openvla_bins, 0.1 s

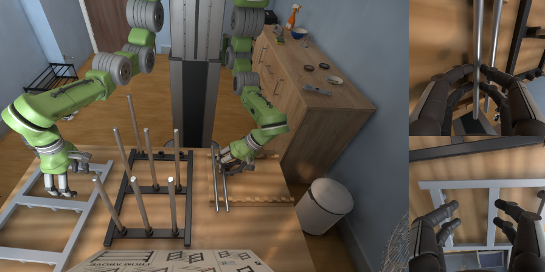R -389 133 642, -7 71 70, -7 70 -71, 61, tips 18 -39 147, 18 39 147, -18 39 147, -18 -39 147. L 70 117 795, -56 60 57, -83 -37 -41, 7, tips 18 11 146, 18 -12 146, -18 -12 146, -18 11 146. Base. Camera 666, 6 -71 -70

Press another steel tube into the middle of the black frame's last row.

128 128 128 128 128 128 125 128 128 128 128 128 128 128 128 128 128 128 128 128 128 128 128 128 128 0 128 128 128 128 128 128 128 128 128 128 128 128 128 128 128
